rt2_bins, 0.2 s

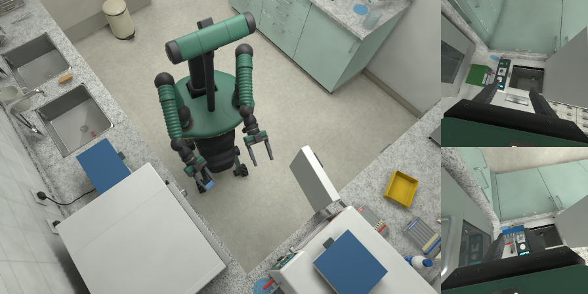R 534 -201 381, 76 31 -57, -37 93 0, 49. L 544 88 455, 90 0 -43, 0 100 0, 77. Base. Camera 930 -296 1766, -37 15 -92, 37 93 0

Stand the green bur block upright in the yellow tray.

0 128 128 128 128 128 128 164 128 128 128 128 128 128 77 177 116 137
